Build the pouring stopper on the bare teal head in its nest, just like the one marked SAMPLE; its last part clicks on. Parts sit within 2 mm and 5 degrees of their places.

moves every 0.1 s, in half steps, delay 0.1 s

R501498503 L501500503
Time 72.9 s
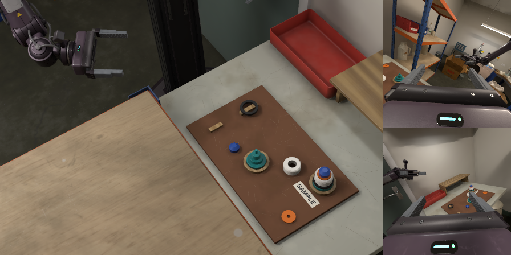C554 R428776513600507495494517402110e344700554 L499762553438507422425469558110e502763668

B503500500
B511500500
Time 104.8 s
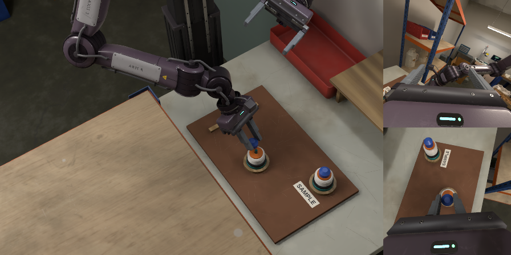C554 R511831471540586468436500423029e404766512 L519762505437507422425468558110e522763619

R503510499
hold
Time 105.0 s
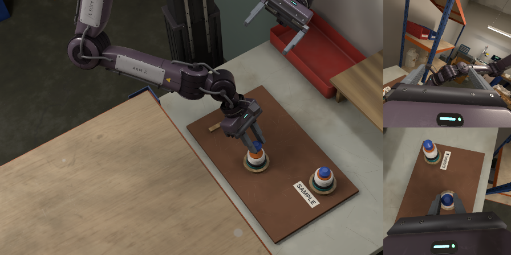C554 R513832470540586468436500423029e406766511 L519762505437507422425468558110e522763619

hold
hold
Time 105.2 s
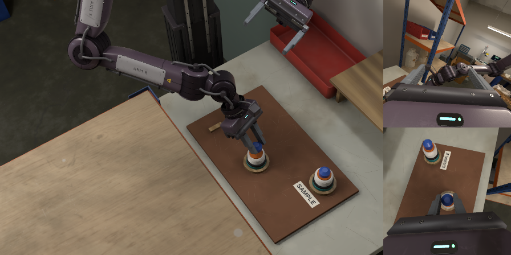C554 R513832470540586468436500423029e406766511 L519762505437507422425469558110e522763619

R497506501
R497512501
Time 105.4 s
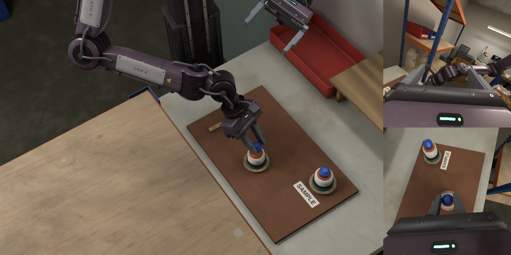C554 R513833470540586468436500423029e406766511 L519762505437507422425469558110e522763619

R497512501
R499510502
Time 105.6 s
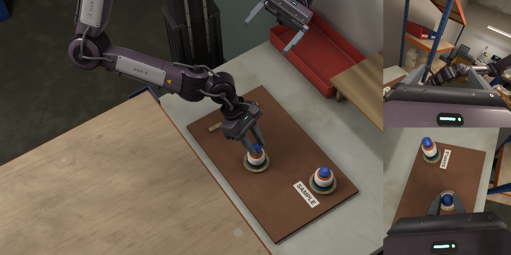C554 R513834470540586468436500423029e406766511 L519762505437507422425468558110e522763619

R499512502
R499512502
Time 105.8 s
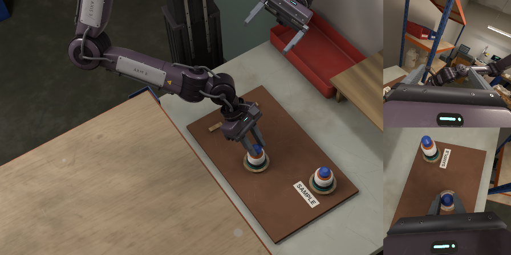C554 R513835470540586468436500423029e406766511 L519762505437507422425469558110e522763619

R500508500
hold
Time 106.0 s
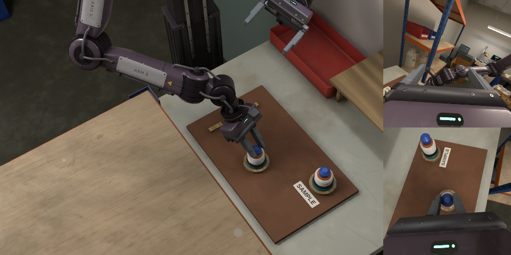C554 R513837470540586468436500423029e407766511 L519762505437507422425469558110e522763619

hold
R499502502
R499506502
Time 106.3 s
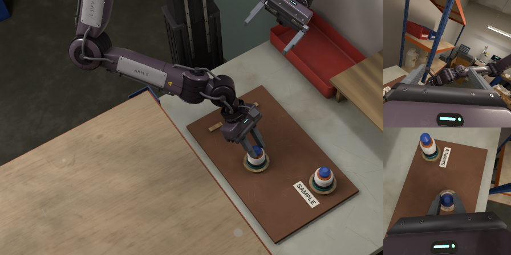C554 R513837470540586468436500423029e407766511 L519762505437507422425469558110e522763619

R499510502
R500510500
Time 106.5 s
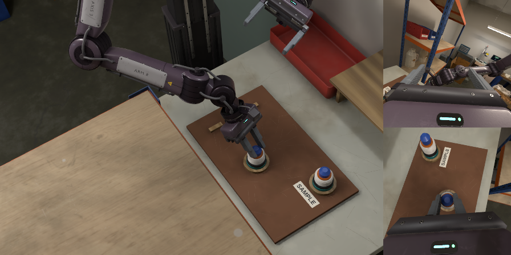C554 R513837470540586467436500423029e407766511 L519762505437507422425469558110e522763619

R500510500
hold
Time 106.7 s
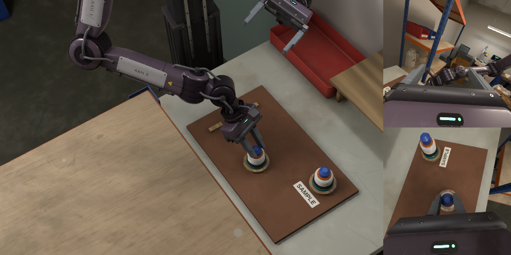C554 R513837470540586467436500423029e407766511 L519762505437507422425469558110e522763619

R500506500
R497500501e501502507
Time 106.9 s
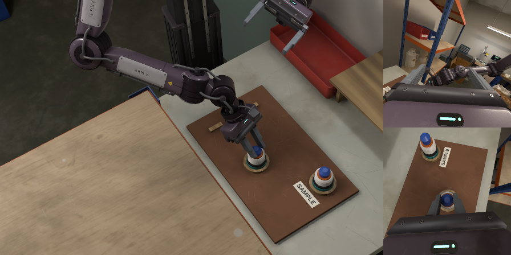C554 R513837470540586467436500423029e407766511 L519762505437507422425469558110e522763619

R497494501
R499492502
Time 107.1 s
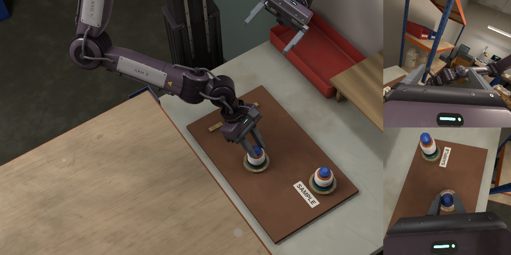C554 R513837470540586468436501423029e407767512 L519762505437507422425468558110e522763619

R500492500
R499494502
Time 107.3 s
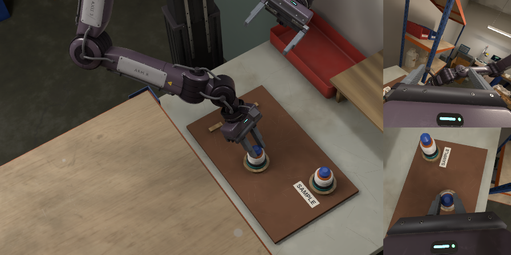C554 R513837470540586468436501423029e407767512 L519762505437507422425469558110e522763619

hold
hold
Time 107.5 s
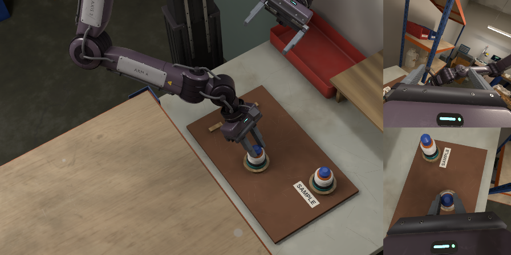C554 R513836470540586468436501423029e407767512 L519762505437507422425469558110e522763619

R500504500
R500508500
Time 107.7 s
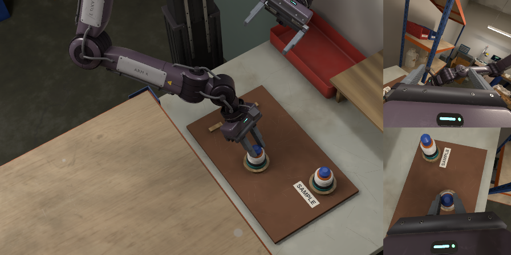C554 R513836470540586468436500423029e407766512 L519762505437507422425469558110e522763619

hold
hold
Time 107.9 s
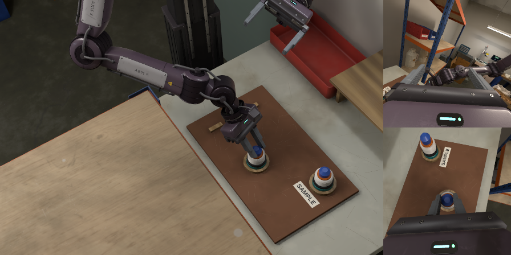C554 R513837470540586468436501423029e407767512 L519762505437507422425469558110e522763619

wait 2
R497502501500502500523
hold
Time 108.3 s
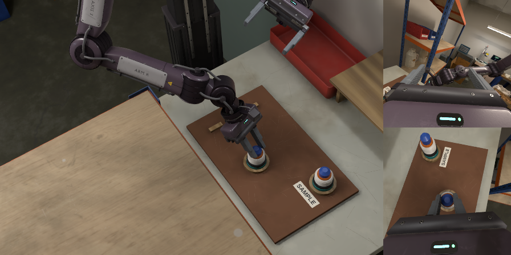C554 R513837470540586468436501423029e407767512 L519762505437507422425469558110e522763619

hold
hold
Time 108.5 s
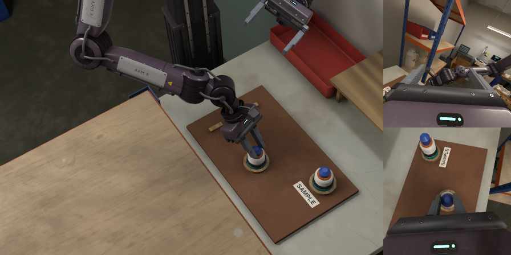C554 R513837470540586467436501423029e407767512 L519762505437507422425469558110e522763619

hold
R501498503
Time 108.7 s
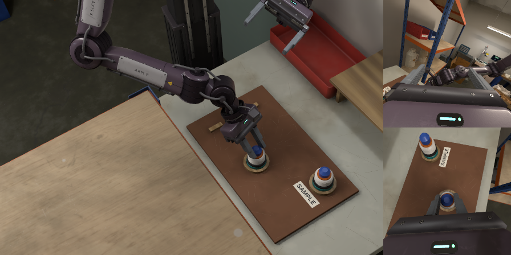C554 R512838470540586467436501423040e407767512 L519762505437507422425469558110e522763619

hold
hold
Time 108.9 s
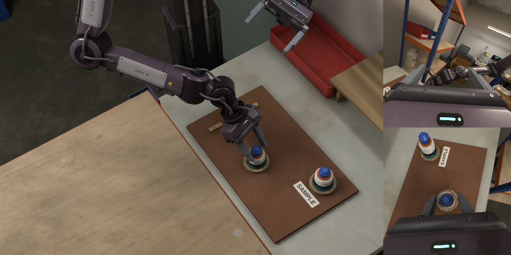C554 R512838469540586467436501423052e407767512 L519762505437507422425469558110e522763619

hold
hold
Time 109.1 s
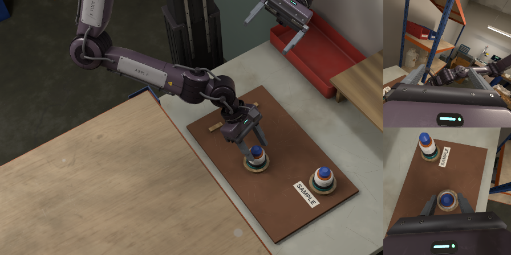C554 R513837470540586467436501423052e407767512 L519762505437507422425469558110e522763619

R492480507
R483462516498498499540
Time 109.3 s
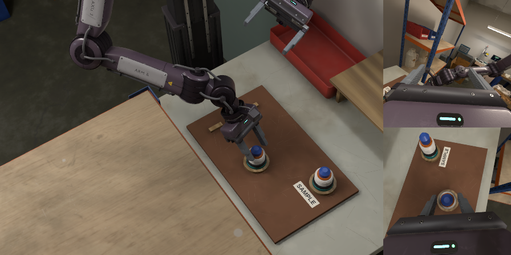C554 R512837470540586467436501423052e407767512 L519762505437507422425469558110e522763619

R465448529498500499540
R451444542500500500540
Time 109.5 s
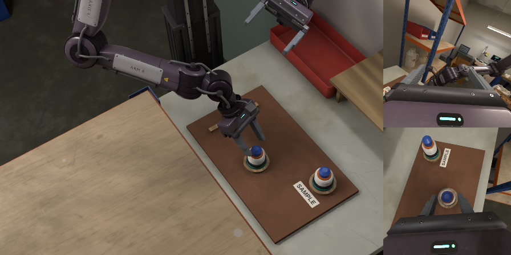C554 R509830473540585467436500423052e401764513 L519762505437507422425468558110e522763619

R447454545500500500540e442476519
R452466540500500500540
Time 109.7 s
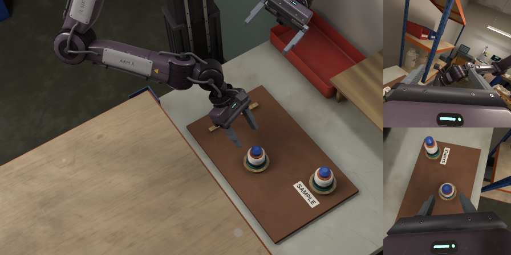C554 R504826477540586467436500423069e397763514 L519762505437507423425469558110e522763619

R465476532500500500534
R478484520
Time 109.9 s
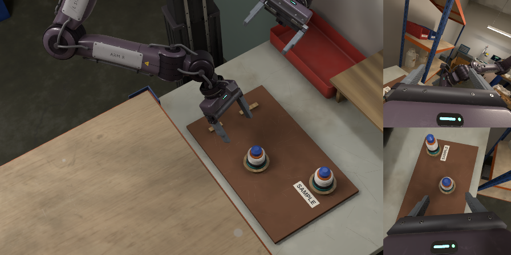C554 R498822481540585467436500423105e389759516 L519762505437507422425469558110e522763619

hold
R498498504
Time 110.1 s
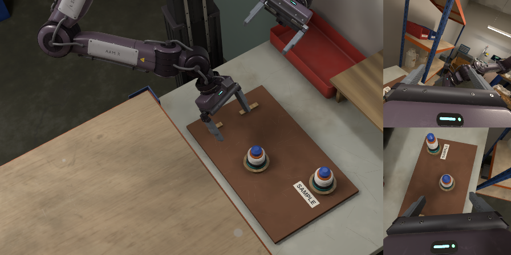C554 R497821482540586467436500423110e388758516 L519762505437507422425469558110e522763619

hold
hold
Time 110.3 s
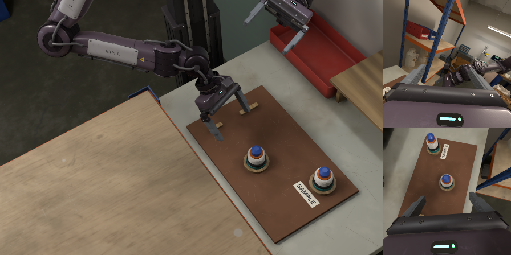C554 R497821482540586467436500423110e388758516 L519762505437507422425468558110e522763619

hold
hold
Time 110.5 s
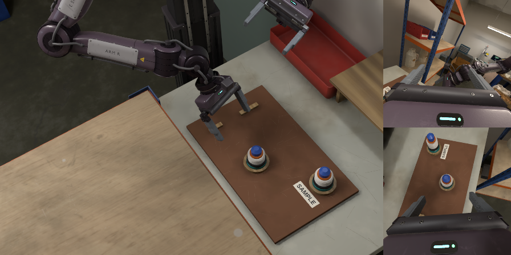C554 R497821482540586467436500423110e388758516 L519762505437507422425469558110e522763619

hold
hold
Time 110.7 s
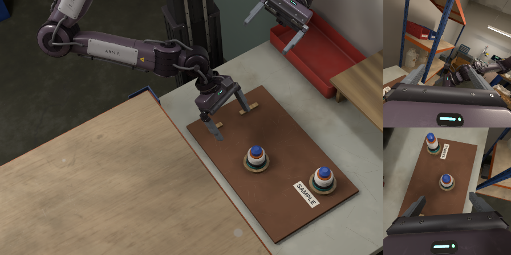C554 R497821482540586467436500423110e388758516 L519762505437507422425469558110e522763619

hold
hold
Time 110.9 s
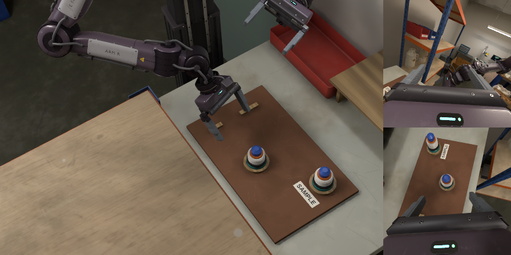C554 R497821482540586467436500423110e388758516 L519762505437507422425469558110e522763619

done
